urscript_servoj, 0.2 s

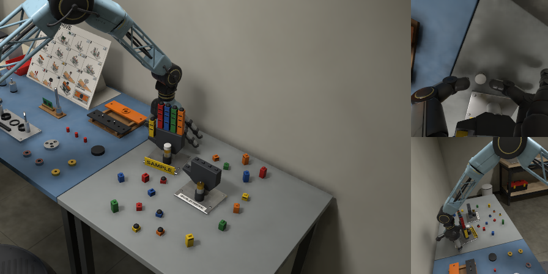R joints -5 47 12 93 -14 41 57, 766 168 23, 1 -1 -100, 85 -53 2, 37, tips 0 -31 158, 30 125 157, 0 29 160, -30 125 157. Torso joints 449. Base. Camera 399 -1164 1022, 30 76 -58, 94 -32 7
servoj([-0.0932, 0.8185, 0.2083, 1.6284, -0.2519, 0.7096, 0.9898])
rq_move(193)
set_thumb([0.000, -0.031, 0.158])
set_index([0.030, 0.125, 0.157])
set_middle([0.000, 0.029, 0.160])
set_ring([-0.030, 0.125, 0.157])
set_torso([0.449])
set_base([0.000, 0.000, 0.0000])

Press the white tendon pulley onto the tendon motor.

servoj([-0.0929, 0.8195, 0.2082, 1.6273, -0.2518, 0.7088, 0.9895])
set_middle([0.000, 0.030, 0.160])
set_base([0.000, 0.000, 0.0001])
